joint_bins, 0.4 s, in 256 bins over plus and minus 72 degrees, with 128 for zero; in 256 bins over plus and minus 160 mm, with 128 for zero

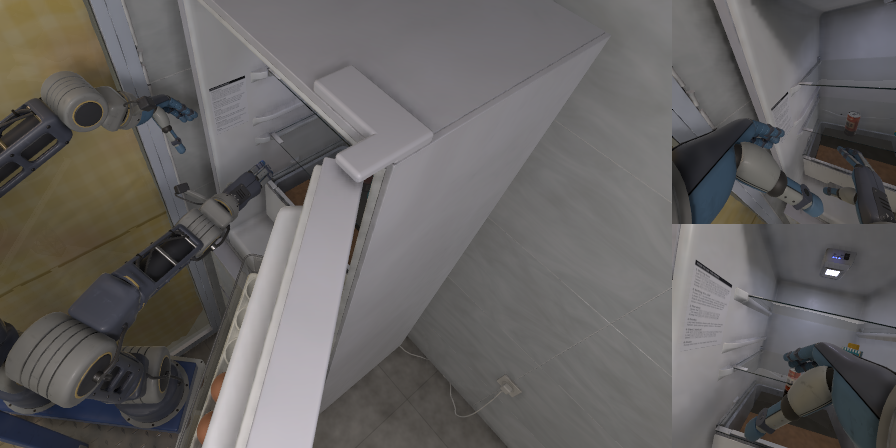R joints -7 -17 -27 132 18 -16 15, 622 -292 436, 77 10 -63, 49 -73 47, 81, tips 13 -10 103, 18 89 104, 3 90 105, -11 90 102. L joints -11 3 27 72 -3 57 56, 597 -188 588, 2 -61 -79, -100 -8 4, 81, tips 13 10 103, 18 -89 104, 3 -89 105, -11 -90 102. Torso joints 604. Camera -19 -483 1230, 57 -3 -82, 9 -99 10

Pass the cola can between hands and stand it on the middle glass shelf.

111 164 103 130 110 93 189 255 128 128 128 128 128 128 128 128 128 128 128 128 126 134 129 134 133 105 136 255 128 128 128 128 128 128 128 128 128 128 128 128 128
